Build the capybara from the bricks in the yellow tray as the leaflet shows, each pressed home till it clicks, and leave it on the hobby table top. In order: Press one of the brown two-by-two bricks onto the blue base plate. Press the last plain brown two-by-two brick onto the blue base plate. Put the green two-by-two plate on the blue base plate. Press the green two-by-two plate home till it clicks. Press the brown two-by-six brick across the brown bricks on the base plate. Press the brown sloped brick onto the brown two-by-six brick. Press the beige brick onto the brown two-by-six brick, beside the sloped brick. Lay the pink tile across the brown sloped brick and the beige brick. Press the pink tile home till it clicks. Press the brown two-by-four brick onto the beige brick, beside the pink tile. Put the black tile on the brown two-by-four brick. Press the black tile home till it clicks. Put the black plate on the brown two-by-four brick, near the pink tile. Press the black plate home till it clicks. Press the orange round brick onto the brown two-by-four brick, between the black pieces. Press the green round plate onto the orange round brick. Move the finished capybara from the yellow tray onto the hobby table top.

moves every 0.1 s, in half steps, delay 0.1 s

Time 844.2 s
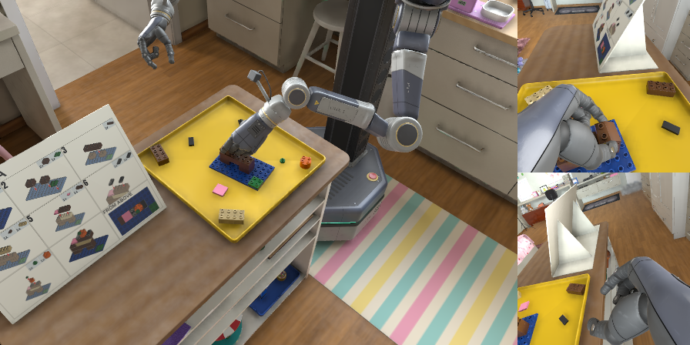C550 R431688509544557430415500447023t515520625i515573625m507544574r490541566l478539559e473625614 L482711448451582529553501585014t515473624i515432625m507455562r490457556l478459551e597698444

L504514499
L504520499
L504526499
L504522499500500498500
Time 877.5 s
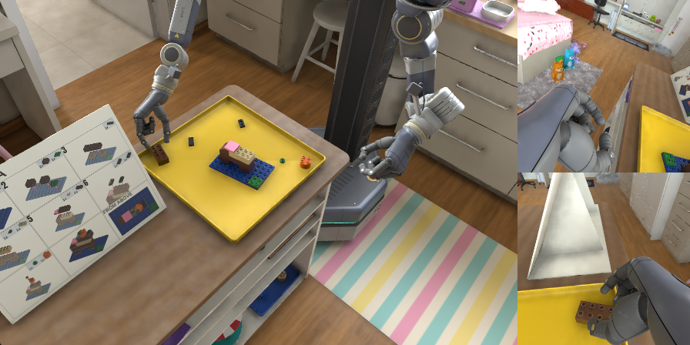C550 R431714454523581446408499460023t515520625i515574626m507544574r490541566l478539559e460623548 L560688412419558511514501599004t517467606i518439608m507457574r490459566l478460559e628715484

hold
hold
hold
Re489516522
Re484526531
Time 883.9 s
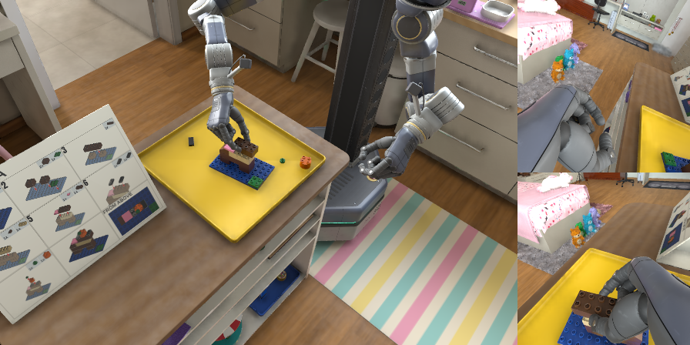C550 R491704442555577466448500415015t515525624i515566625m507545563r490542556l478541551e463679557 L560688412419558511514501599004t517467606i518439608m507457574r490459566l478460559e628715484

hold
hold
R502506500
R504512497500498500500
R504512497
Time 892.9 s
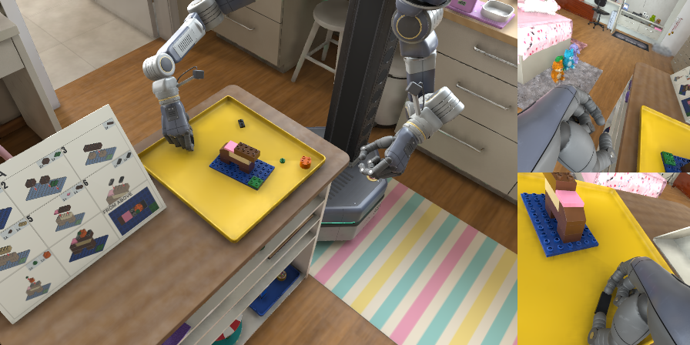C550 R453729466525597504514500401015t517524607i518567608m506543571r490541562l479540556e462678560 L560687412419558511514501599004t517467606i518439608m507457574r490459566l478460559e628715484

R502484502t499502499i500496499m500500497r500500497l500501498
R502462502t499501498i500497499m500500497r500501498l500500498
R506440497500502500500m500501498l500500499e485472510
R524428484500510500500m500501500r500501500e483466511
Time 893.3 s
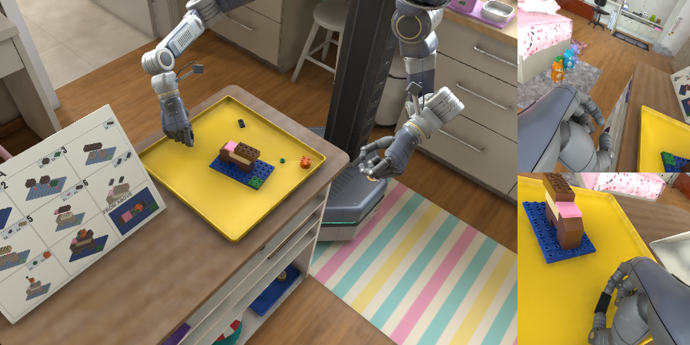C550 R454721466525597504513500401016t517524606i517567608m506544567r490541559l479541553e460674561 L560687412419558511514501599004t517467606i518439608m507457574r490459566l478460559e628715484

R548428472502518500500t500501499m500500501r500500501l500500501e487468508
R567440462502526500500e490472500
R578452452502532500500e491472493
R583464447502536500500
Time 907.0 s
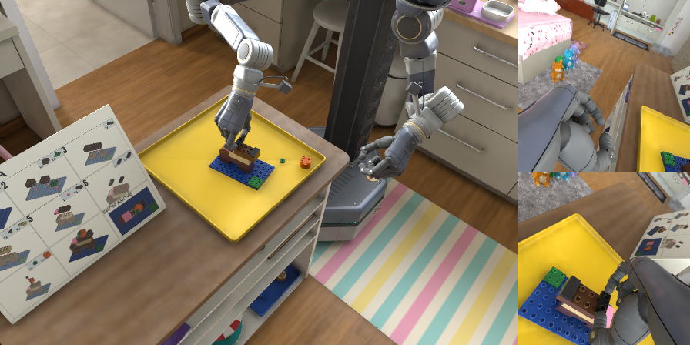C550 R489705444503600504448505415016t517525607i518567607m506545563r490543556l478542550e464654531 L560687412419558511514501599004t517467606i518439608m507457574r490459566l478460559e628715484

R502512500495504491500
R504508499
R504510499
R502512500
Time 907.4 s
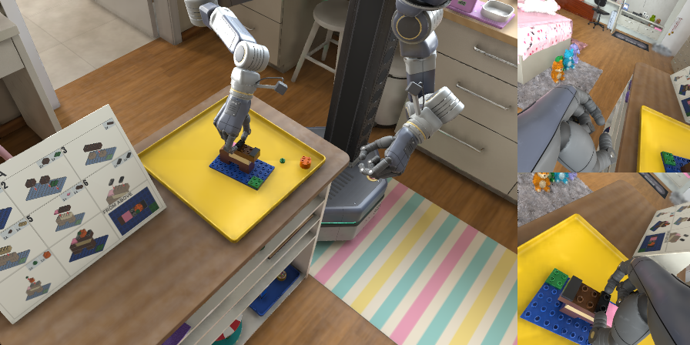C550 R489707443509600501446506416016t517525607i518568607m506545563r490543556l478542550e463657533 L560687412419558511514501599004t517467606i518439608m507457574r490459566l478460559e628715484

R502516500
R502516500
R502514500
hold
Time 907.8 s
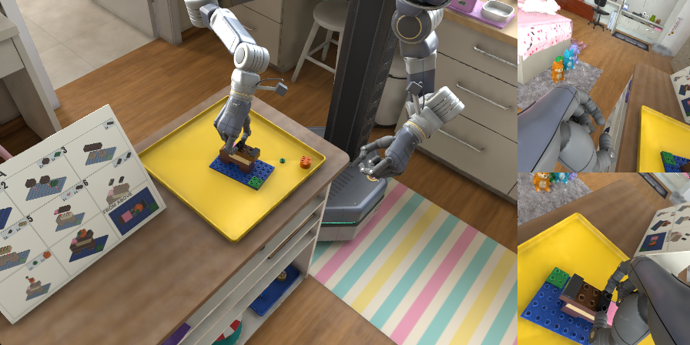C550 R489708444509600501446506416015t517526606i518567607m506545563r490543556l478542550e463658534 L561687412419558511514501599004t517467606i518439608m507457574r490459566l478460559e628715484

hold
R502506500t501504499i501494498r500500501l500500501e492492513
R502502500t501505499m500500501e490490516
R502502500t500502499i500498499r499500500e492498515
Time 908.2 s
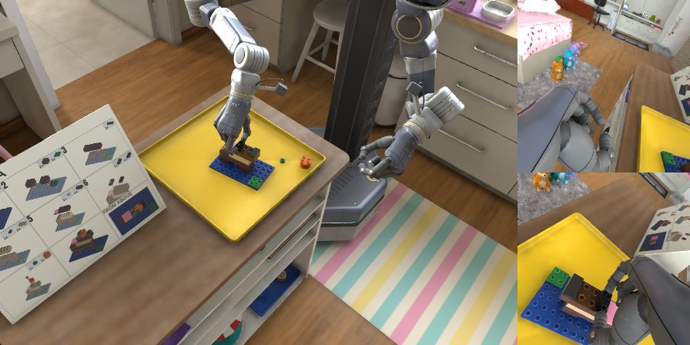C550 R489708444509600501446506416015t517526606i518567607m506545563r490543556l478542551e463657533 L560687412419558511514501599004t517467606i518439608m507457574r490459566l478460559e628715484

R502502500t500499499i500501500m500500499r500500499l500500499
Rt499497499i499502500m500500499
Rt499496500i500503500
Rt499495500i500504500
Rt500497501i500505501m500499505r500499502l500500503
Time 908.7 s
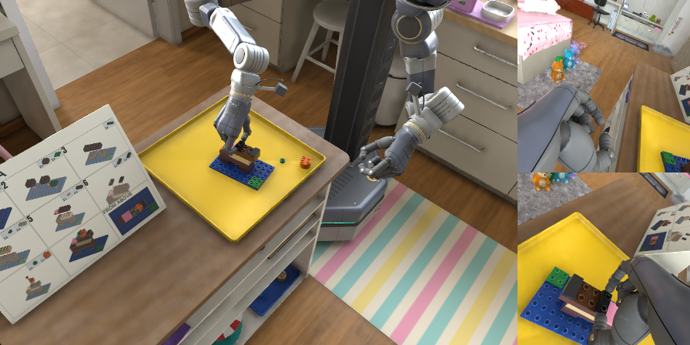C550 R489708443509600501446506416021t516522605i517571607m506545563r490543556l478542550e463657533 L560687412419558511514501599004t517467606i518439608m507457574r490459566l478460559e628715484

Rt500498501i499503501m500498507r500498506l501499504
R502498500m500499508r500499505l501498506
R502488500500500502500i499501500m500500506r500499503l501499503
R504480499499498504500m500500504r500498503l501498504
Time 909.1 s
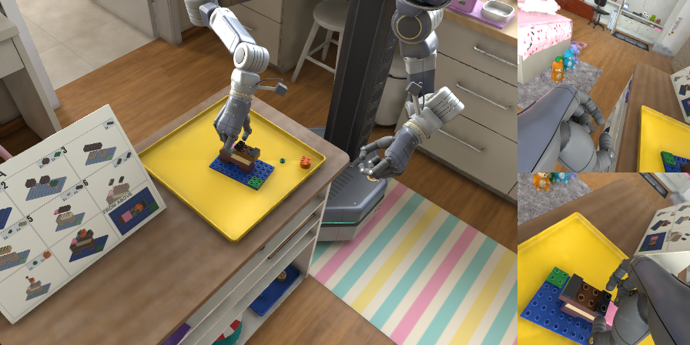C550 R489707444508600501446506416024t516520606i516574608m507543571r490541561l478540556e463656533 L560687412419558511514501599004t517467606i518439608m507457574r490459566l478460559e628715484

R504482499498496510500m500500503r500498503
R502490498496496517500r500499503l500499503
R504496497498498512500
Rr500501501l500500501
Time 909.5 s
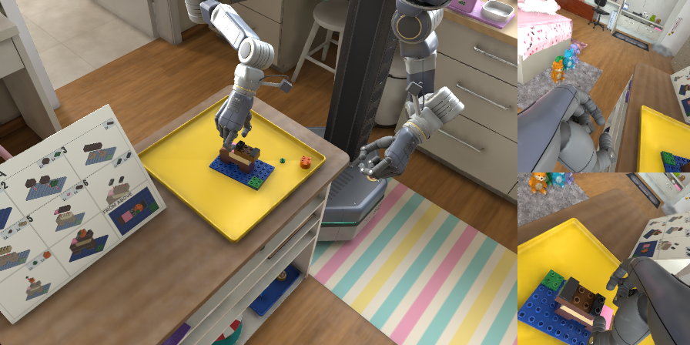C550 R489704443500600499448500415024t516520606i516575608m506543574r490539564l479539559e463654533 L560687412419558511514501599004t517467606i518439608m507457574r490459566l478460559e628715484

Rr500501501
Rt501503500i501496500r500501502
Rt501504500i501495500
Ri501495500
Rt500503500i500495500
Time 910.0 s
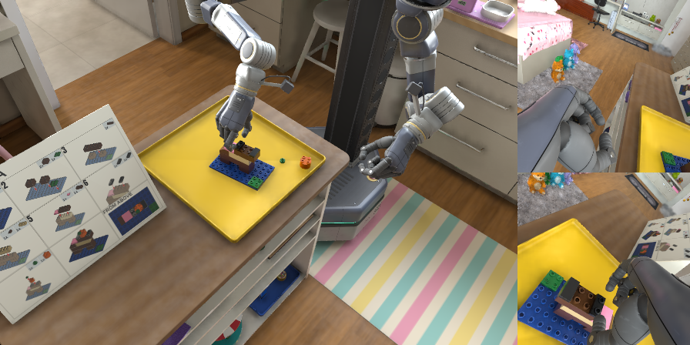C550 R489704443500600499448499415019t517523606i517571608m506543574r490540566l479539559e463654532 L560687412419558511514501599004t517467606i518439608m507457574r490459566l478460559e628715484

Rt500503500i500495500
Ri500495500
Rt500502500i500495500
Rt500503500i500495500
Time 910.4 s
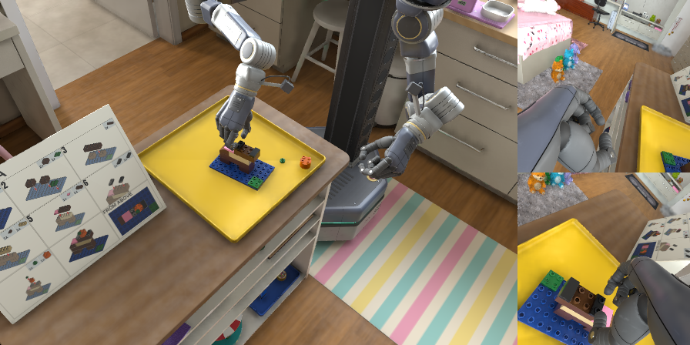C550 R489704443500600499448499415013t517526606i517565608m507543574r490540566l479539559e463654532 L560687412419558511514501599004t517467606i518439608m507457574r490459566l478460559e628715484

Rt501503500i501495500
Rt501504500i501495500
Rt500504500i500495500
Rt500504500i501495500
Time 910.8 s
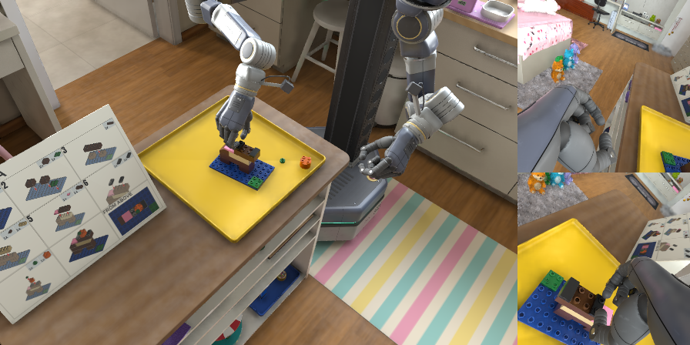C550 R489704443500600499448499415007t518529607i518559608m507543574r490540566l479539559e463654532 L560687412419558511514501599004t517467606i518439608m507457574r490459566l478460559e628715484

Rt500504500i501495500
Rt500504500i501495500
Rt500504500i500496500
Rt500504500
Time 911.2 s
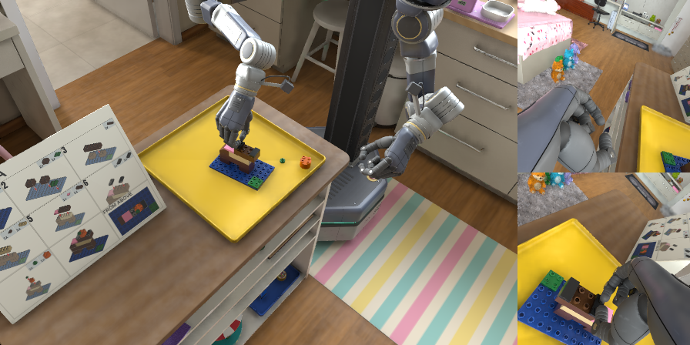C550 R489704443500600499448499415000t518534607i519553608m507543574r490540566l479539559e463654532 L560687412419558511514501599004t517467606i518439608m507457574r490459566l478460559e628715484

R502502500t500504500
R502506500t500504500
R502512500t500505499
R502522500t500501499i500498499
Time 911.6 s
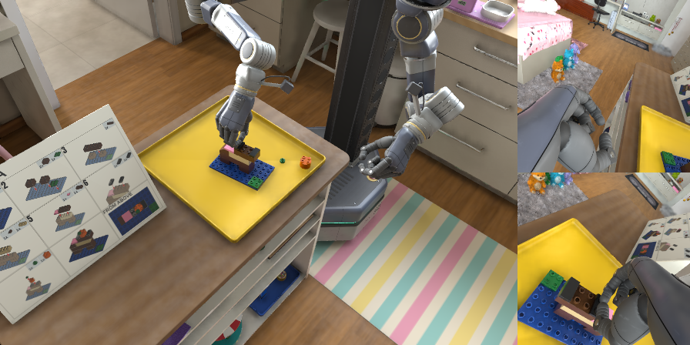C550 R489704443500600499448499415000t518538607i519551608m507543574r490540566l479539559e463654532 L560687412419558511514501599004t517467606i518439608m507457574r490459566l478460559e628715484

R502528500t500502498i500497498m500500498r500500498l500501498
R504526501t501504497i501495497m500500497r500500497
Rt502510495i502491495m500500497l501500497
Rt502515492i503487492m500500497r500500497l501501498
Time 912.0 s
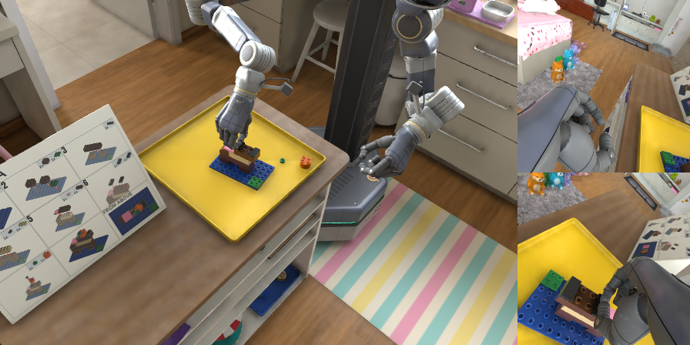C550 R488706443500600498447498415000t518540605i520550606m507544571r490540564l479540557e464656533 L561687412419558511514501599004t517467606i518439608m507457574r490459566l478460559e628714484

Rm500500497r500500497l501501498
R505520503m500500497l500500498
R505510503m500500497r500500497l500500498
R505496503i503487493e490490516
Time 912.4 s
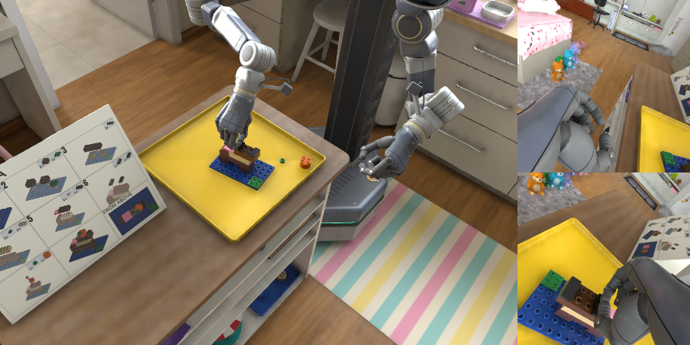C550 R488706443500600498448498415000t517541605i519551606m507544568r491540561l479540555e464656533 L561688412419558511514501599004t517467606i518439608m507457574r490459566l478460559e628715484

R504476501t502509495i502492495m499500500r499500500l501500500e488478516
R504458501t501500499i500503499m499501503r500500502l500500503
R504460501t500493501i499510501m500500505r500500506
R502476500t500492501i499510501m500501504r500500505l500500503
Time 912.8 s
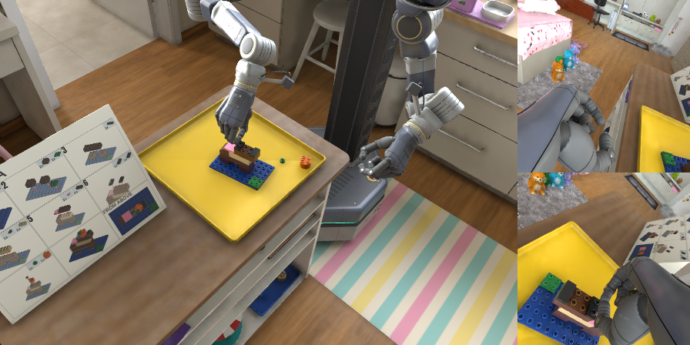C550 R489700443500600499448499415000t518540605i519552606m506544569r490540561l479540556e463652532 L560687412419558511514501599004t517467606i518439608m507457574r490459566l478460559e628715484

R502490498m500500502
Rm500500502l500500502
hold
Rm500500502l500499501
Ri500500501m500500501
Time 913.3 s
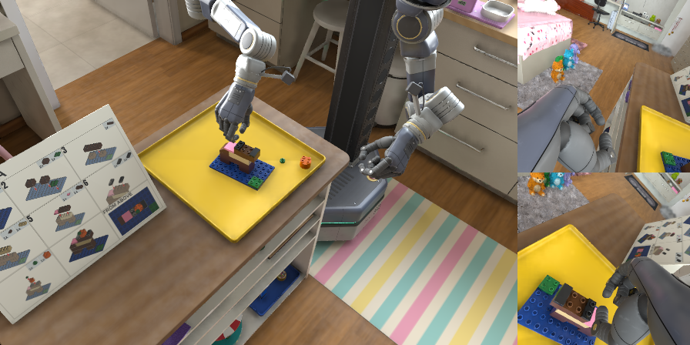C550 R489698443500600499448499415005t518533606i518561608m506544573r490540566l479540559e463651532 L560687412419558511514501599004t517467606i518439608m507457574r490459566l478460559e628714484

Rt500497504i498505506
Rt500485514i497518515
Rt500471518i497534516
Rt499464512i499534509
Rt498472503i500525500
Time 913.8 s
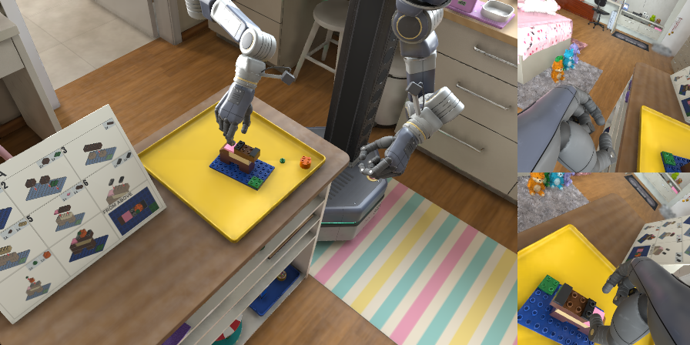C550 R489698443500600499448499415029t518518620i515581623m506544574r490540566l478539559e463651532 L560687412419558511514501599004t517467606i518439608m507457574r490459566l478460559e628714484

Rt498483498
hold
hold
hold
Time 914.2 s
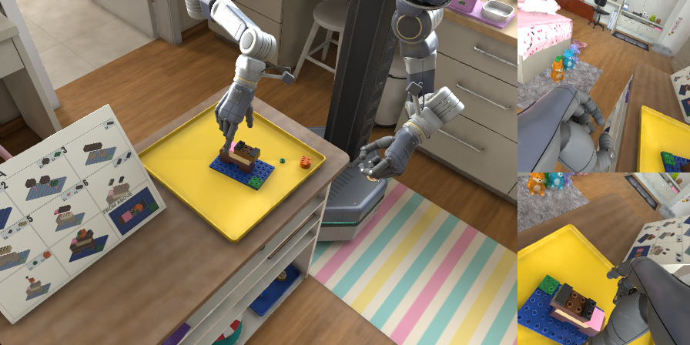C550 R489698443500600499448499415071t516489623i515605624m506544574r490540566l478539559e463651532 L560687412419558511514501599004t517467606i518439608m507457574r490459566l478460559e628714484

hold
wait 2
R527486502495500493500t500514502i500486502
R553476504489500483500t500518502i500482502
R574490505487500478500i500484501e491520522
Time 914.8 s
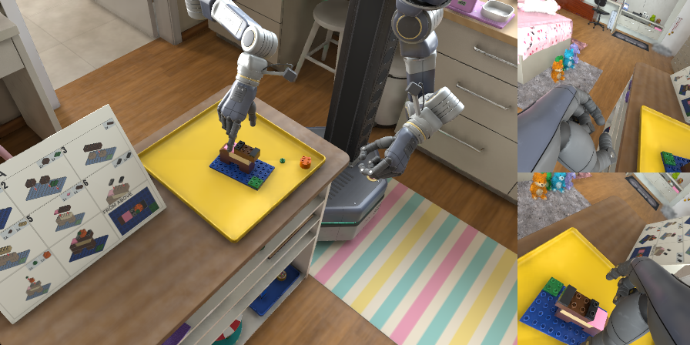C550 R492695443504600496448499415060t515495624i515597625m506544574r490540566l478539559e463651532 L560687412419558511514501599004t517467606i518439608m507457574r490459566l478460559e628714484

R584512505484500472500t500511500i500489500e495536521
R588526505481500470500t500511500i500489500e498552525
R588532507482500472500t500513500i500488500
R588540507484500472500t500502500i500498500
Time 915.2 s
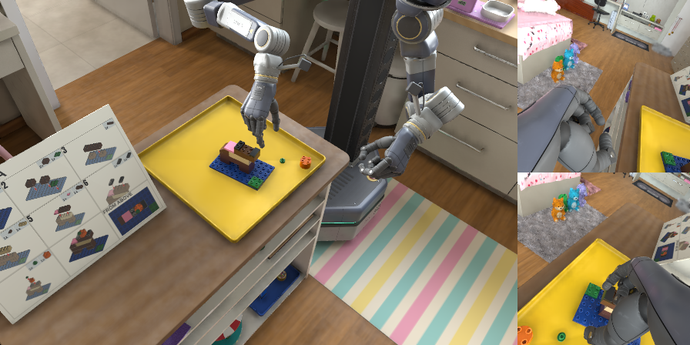C550 R513699445526595482447499415032t515514625i515578626m506544574r490540566l479539559e464662534 L560687412419558511514501599004t517467606i518439608m507457574r490459566l478460559e628714484

R586548507484500472500t500511499i501490499m500500499r500500499l500500499
R580552506484500474500t500502500i500497500m500500501r500500501l500500501e515574532
R569554504485500478500t500503500e517568534
R551554502489500483500t500505499i500495499m500499500r499500500l501500500e517560534
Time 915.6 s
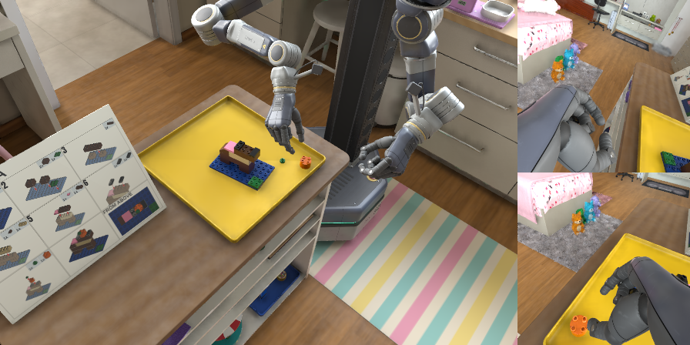C550 R529708446543586473447499415024t515519625i515573625m506544574r490540566l478539559e468674536 L560688412419558511514501599004t517467606i518439608m507457574r490459566l478460559e628715484

R533550501494500489500t500501500i500501500m500499500r499500500l501500500e511546533
R516530502m499500500r500500499
R506510501m500501500r501500500
hold
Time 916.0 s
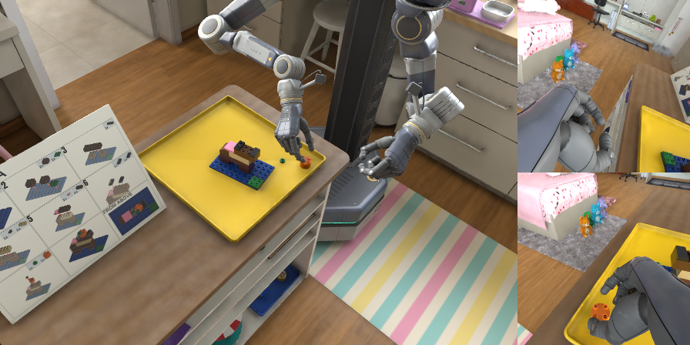C550 R535716446548582470447500415023t515520625i515574625m506544574r490540566l479539560e472684539 L560687412419558511514501599004t517467606i518439608m507457574r490459566l478460559e628715484

Rt500499500
R502504500
R502522498500500500500
R500538498
R500534500
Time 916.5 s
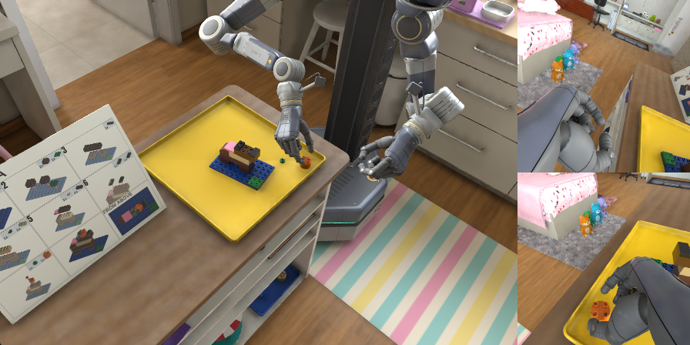C550 R535719446549582470447500415024t515520625i515574625m506544574r491540566l479539560e473685540 L560687412419558511514501599004t517467606i518439608m507457574r490459566l478460559e628715484

R502522500
R502512500
hold
hold
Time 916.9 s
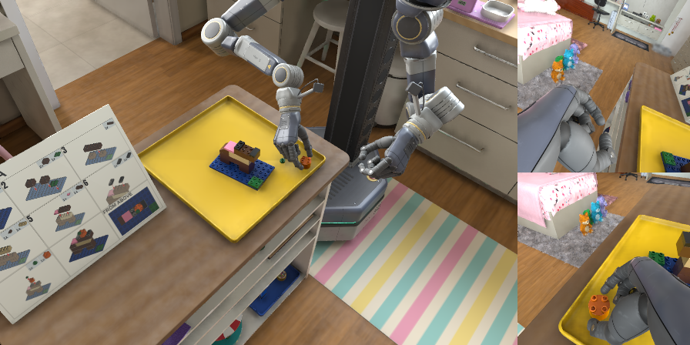C550 R535723446549582470447500415024t515520625i515574625m506544574r491540566l479539560e474688542 L560687412419558511514501599004t517467606i518439608m507457574r490459566l478460559e628715484

R504502499t500505500i500496500
Ri500495500
Rt500505500i500495500
Rt500505500i500495500
Ri500495500
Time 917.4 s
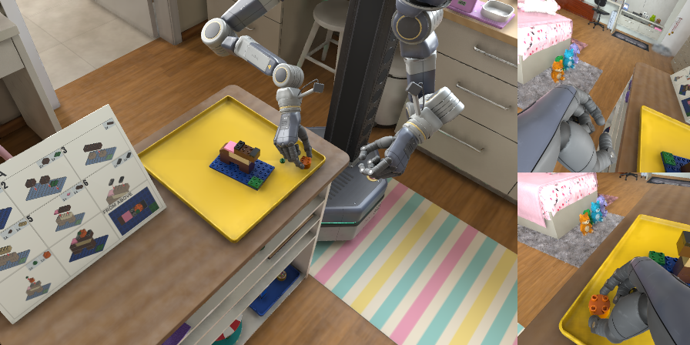C550 R535723446549582470447500415018t515524625i515570626m506544574r491540566l479539560e474688542 L560687412419558511514501599004t517467606i518439608m507457574r490459566l478460559e628715484

Rt500503499i500496499
Rt500511497i501489497m500500498r499501498l500500498
Rt501518494i502482494m500500497r499500497
R502496500t502520494i503481494m500500497l501500497
R502470500t502520494i503480494m500500497r500500497e483478505
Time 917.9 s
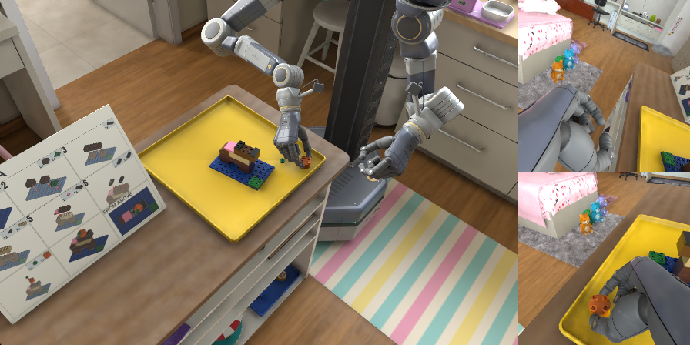C550 R535723446549582470447500415014t515526624i515567625m507544572r490540564l479539558e474688541 L560687412419558511514501599004t517467606i518439608m507457574r490459566l478460559e628715484

R500440498m500500497r500500497l501500497e475462498
R483424496500504500500m500500497e470456503
R461420494500508500500m500500497r500500497l500500498e465454511
R438430491500512500500m500500497l500500498e465458523
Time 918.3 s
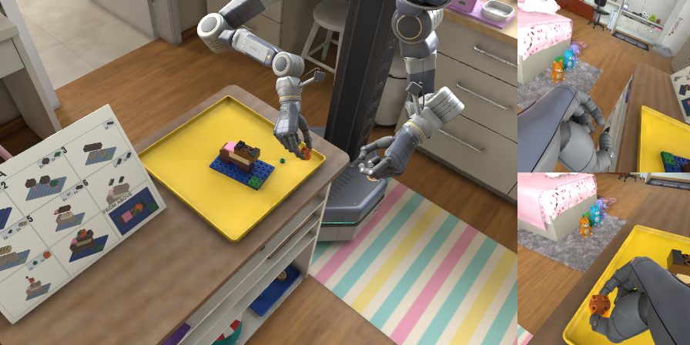C550 R533711446548582469446500416014t515527624i515567625m507544568r490540561l479539555e471682539 L560687412419558511514501599004t517467606i518439608m507457574r490459566l478460559e628715484

R422446490500514500500e467466535
R411458489500516500500m500500497r500501498l500501498e470472541
R409468487500518500500e474476540
R409480487500518500500e478482542
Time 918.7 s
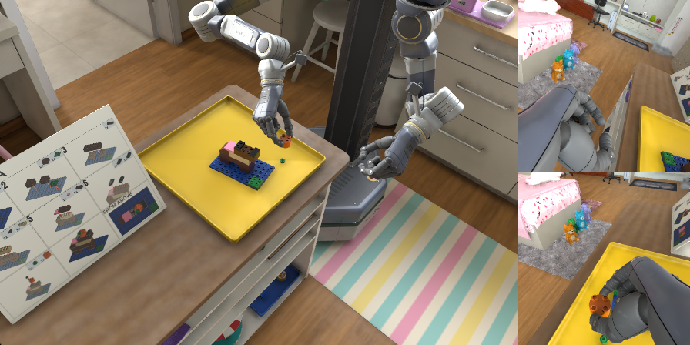C550 R514697443544582463436500423014t515527624i515567625m507544564r490540558l479540552e464672543 L560688412419558511514501599004t517467606i518439608m507457574r490459566l478460559e628715484

R413492487500516502500m500501499r500501499l500501499
R432512490500512502500
R457528494500510500500
R481522497r500501499l500501499
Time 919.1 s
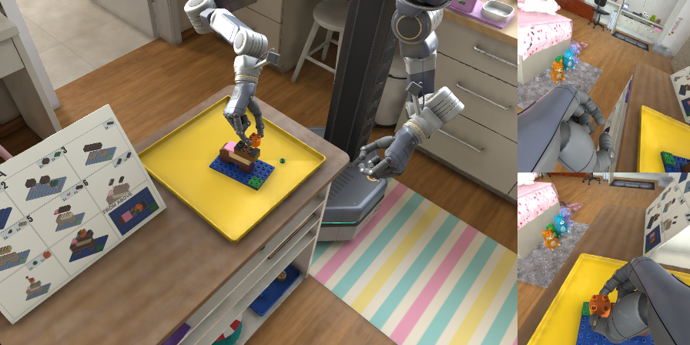C550 R496697441540582459428500430014t515527624i515567625m507545563r490541557l478541551e462673548 L560687412419558511514501599004t517467606i518439608m507457574r490459566l478460559e628715484

R496508499
hold
hold
R502508502498502502500
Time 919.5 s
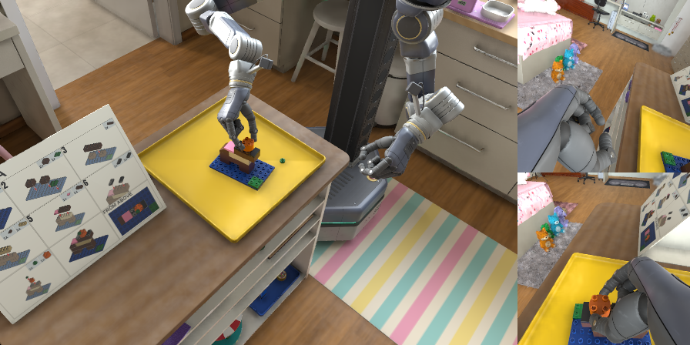C550 R494699440539582458427500431014t515527624i515567625m507545563r490542556l478542551e462673548 L560687412419558511514501599004t517467606i518439608m507457574r490459566l478460559e628715484

R501512504
R500512502
R502510500
R502512500
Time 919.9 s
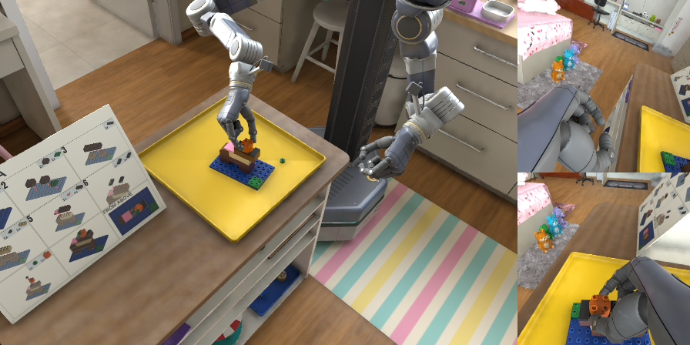C550 R494701441538582457427499432014t515527624i515567625m507545563r490542556l478542551e463675549 L560687412419558511514501599004t517467606i518439608m507457574r490459566l478460559e628715484

R502514500
R502518500e497504519
R504524499e498504516
R504520499
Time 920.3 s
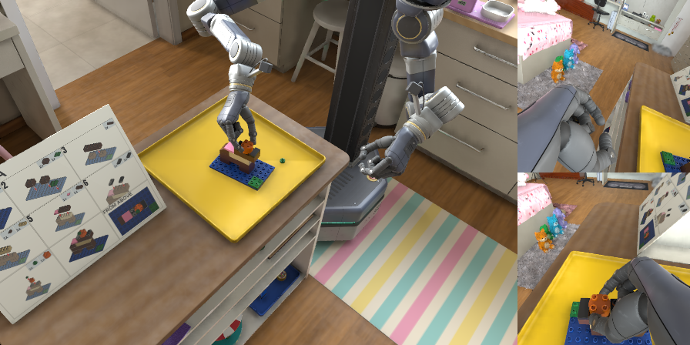C550 R494703441538581457427498432014t516527624i516567625m507545563r490542556l478542551e463676550 L561687412419558511514501599004t517467606i518439608m507457574r490459566l478460559e628715484

hold
hold
R504508499
R504500499t500515496i502485496r499501500
Rt500505499i501495499r500501500
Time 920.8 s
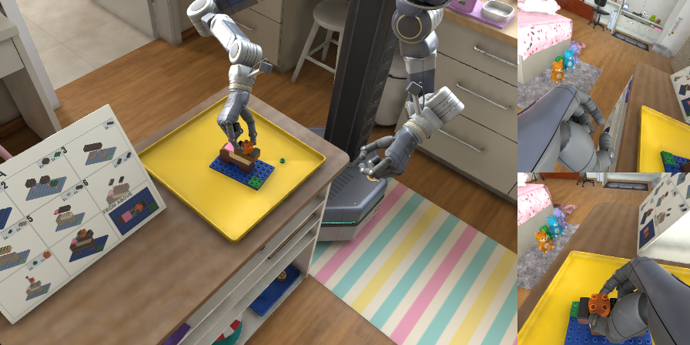C550 R494703441538581456427498432014t516527624i516567625m507545563r490542556l478542551e463676550 L561688412419558511514501599004t517467606i518439608m507457574r490459566l478460559e628715484

R504502499t500499500i500501500r500499500
Rt501498500i500502500r500499500
Rt501497500i500503500
Rt500497500i500503500
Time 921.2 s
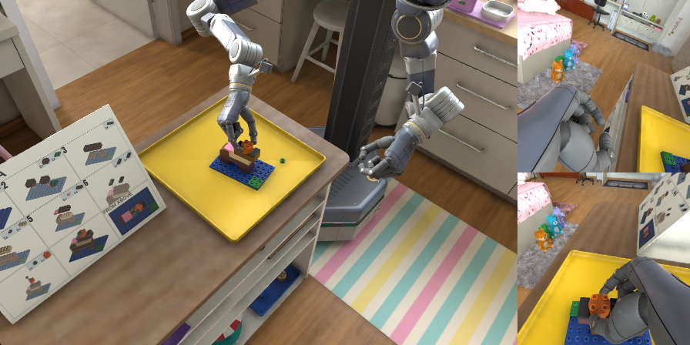C550 R494703441538582457427499432018t517524624i516570625m507545563r490542556l478542551e463675550 L560687412419558511514501599004t517467606i518439608m507457574r490459566l478460559e628715484

hold
Rt499498500m500499504r500500503l500499503
R502496500t499498500m500500506r500499504
R502478500i499501500m500500506r500497505l501498506
R504460499m500500506r500499506l501499503
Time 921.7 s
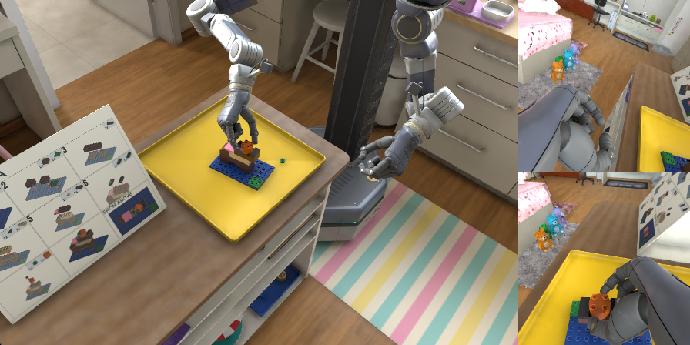C550 R494702441538582457427499432022t516521624i516572625m507544567r490541559l478541553e463675550 L560687412419558511514501599004t517467606i518439608m507457574r490459566l478460559e628715484

R504464499m500499505l501498503
R502476498r500501503l501499503e489482510
R502490500r500500502
Rm500500501l500500502
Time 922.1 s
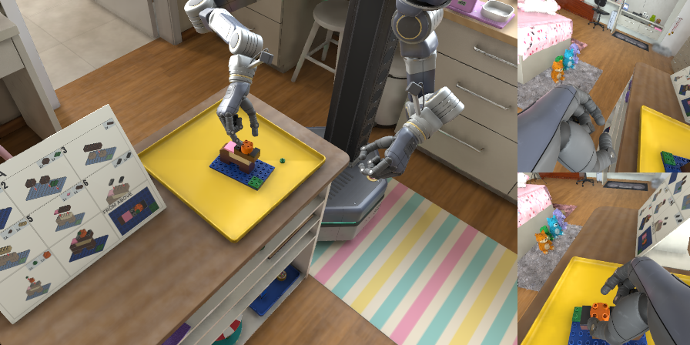C550 R494695441538582457427499432023t516521624i515573625m507544573r490540565l479539557e462671548 L560688412419558511514501599004t517467606i518439608m507457574r490459566l478460559e628715484

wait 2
Rt499499500i500502500
Rt499492502i500510502
Rt499481502i500521501
Rt500474500i500526499
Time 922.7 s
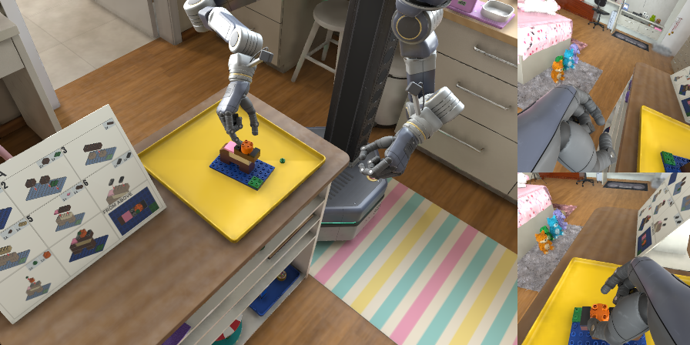C550 R494694441538582457427499432031t515516625i515580627m507544574r490540566l479539559e461671548 L560687412419558511514501599004t517467606i518439608m507457574r490459566l478460559e628715484

Rt500476497i500521496
hold
hold
hold
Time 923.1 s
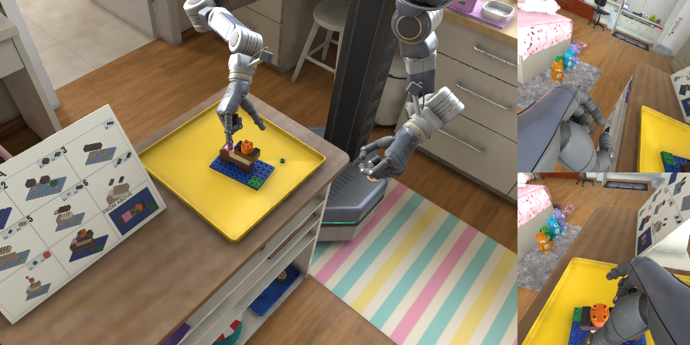C550 R494694441538582457427499432069t515490624i515604624m507544574r490540566l479539559e461671548 L560687412419558511514501599004t517467606i518439608m507457574r490459566l478460559e628715484

hold
Ri501500500
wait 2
R512470500505496505500t501503501i500493502
R525444502510490511500t500511501i499482498
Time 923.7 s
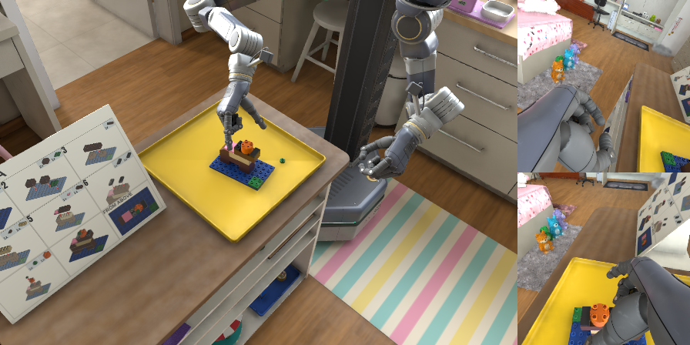C550 R494694441538582458427499432071t515488623i516605623m507544574r490540566l479539559e461671548 L560687412419558511514501599004t517467606i518439608m507457574r490459566l478460559e628715484

R537458504515482516500t500511501i499482495e487442484
R544490508519478519500t500512500i500486489
R546514509519476521500t500510495i501488485
R546528509518476524500t500511489i502489489
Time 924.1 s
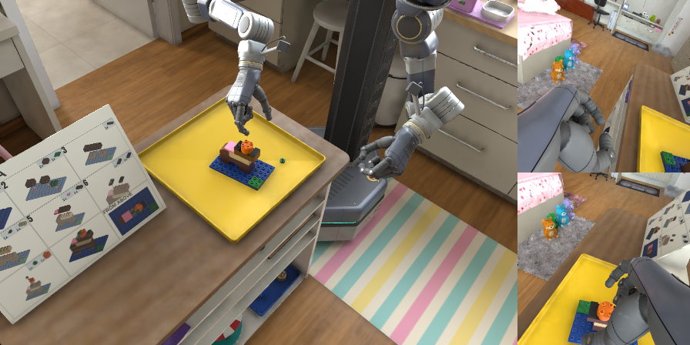C550 R501687443532591473437499422046t515502624i515583616m507544574r490540566l479539559e460659541 L560687412419558511514501599004t517467606i518439608m507457574r490459566l478460559e628715484

R546540507518476524500t501512483i502490494
R546548507516476524500t501510487i501494499
R548560509514476524500t501511492i500495500e509494480
R548572511514476526500t501510497i500496500e509496480
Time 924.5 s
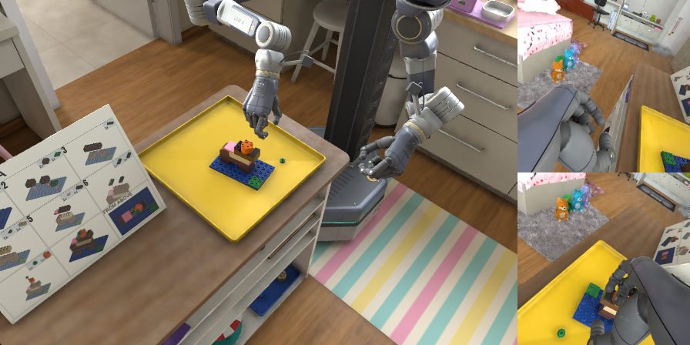C550 R512699446516598491455499411024t516518607i517570608m507544574r490540566l479539559e464656531 L560688412419558511514501599004t517467606i518439608m507457574r490459566l478460559e628715484

R544584510512478525500t500503500e513514482
R538592508509480521500t500501499i501495498m500500499r500500499l500500499e512524488
R525584504506486513500t500501500i500499500m499500500r500500501l500500501e510530497
R514566502501494508500t501504500l500500501e501526508
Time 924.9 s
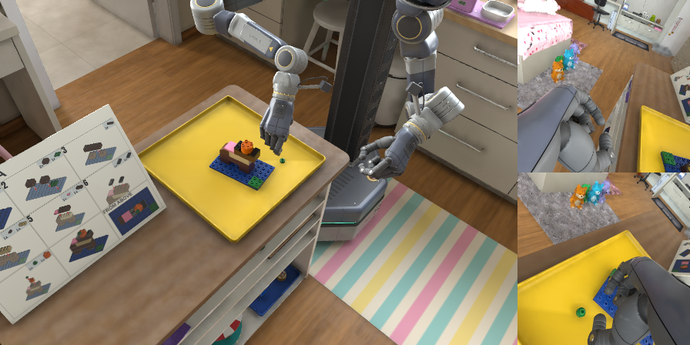C550 R518715448502600499468500405017t517523606i518566607m507544573r490540565l479539559e468658525 L560688412419558511514501599004t517467606i518439608m507457574r490459566l478460559e628715484

R508536501t501503500m500500501r500500501
R504512499500500500500t500503499i500496499m500500499r500500499l501500499
Rt500501500i500501500m500500501l501500500
Ri500501500
